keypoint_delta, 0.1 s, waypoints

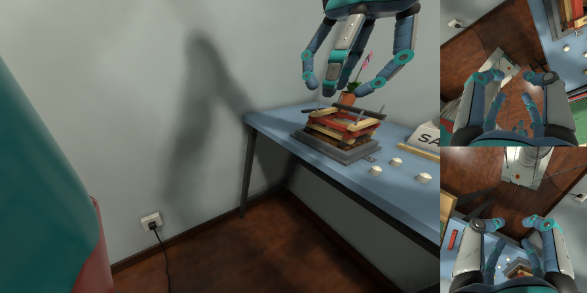R 200 81 29, 0 100 1, -25 -1 97, 44, tips 0 -28 123, 28 0 123, 0 29 123, -28 0 123. L 170 41 229, 0 100 0, 72 0 70, 44, tips 0 29 123, 29 0 123, 0 -29 123, -29 0 123. Base. Head 45 33. Camera 245, 0 54 84, 100 0 0

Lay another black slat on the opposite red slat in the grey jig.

R501500498499500505501500496i501500500m500500500r500500500 L502500497504500505498500498t500500500i500500500m500499501r500500500 B547503391
